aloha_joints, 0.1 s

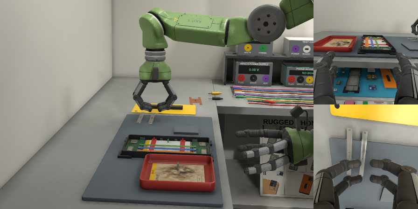R joints 13 3 46 45 142 116 -59, 535 -302 36, 0 0 -100, -99 -13 0, 15, tips 18 -16 130, 18 16 130, -18 16 130, -18 -15 130. L joints -98 -21 6 82 64 115 -14, 303 4 27, 99 1 -17, 1 -100 0, 126, tips 18 74 147, 18 -74 147, -18 -74 146, -18 74 147. Torso joints 767. Base. Camera 428 1026 379, 7 -97 -24, -100 -8 1
[-1.702, -0.363, 0.100, 1.427, 1.120, 1.999, -0.239, 1.00, 0.018, 0.074, 0.147, 0.018, -0.074, 0.147, -0.018, -0.074, 0.146, -0.018, 0.074, 0.147, 0.227, 0.053, 0.802, 0.788, 2.471, 2.021, -1.029, 0.12, 0.018, -0.016, 0.130, 0.018, 0.016, 0.130, -0.018, 0.016, 0.130, -0.018, -0.015, 0.130, 0.767, 0.000, 0.000, 0.000]

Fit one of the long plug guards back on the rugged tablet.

[-1.703, -0.363, 0.100, 1.427, 1.120, 2.000, -0.239, 1.00, 0.018, 0.074, 0.147, 0.018, -0.074, 0.147, -0.018, -0.074, 0.146, -0.018, 0.074, 0.147, 0.280, 0.118, 0.740, 0.760, 2.492, 1.978, -0.947, 0.12, 0.018, -0.015, 0.130, 0.018, 0.016, 0.130, -0.018, 0.015, 0.130, -0.018, -0.016, 0.130, 0.767, 0.000, 0.000, 0.000]
